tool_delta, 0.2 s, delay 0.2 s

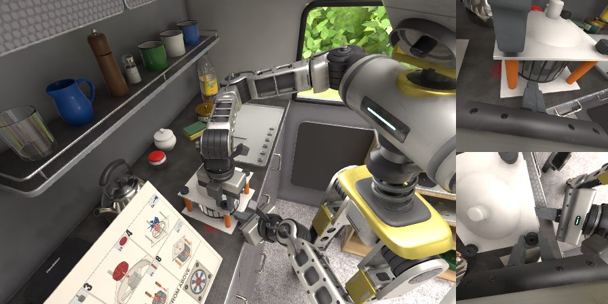R -48 517 377, 0 100 0, 88 0 -47, 24. L -17 611 401, -61 50 61, 71 1 70, 0. Base. Camera 1491, -5 66 75, 100 8 0

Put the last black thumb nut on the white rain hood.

R500499504500500512476 L489499504500496499500 B500500500
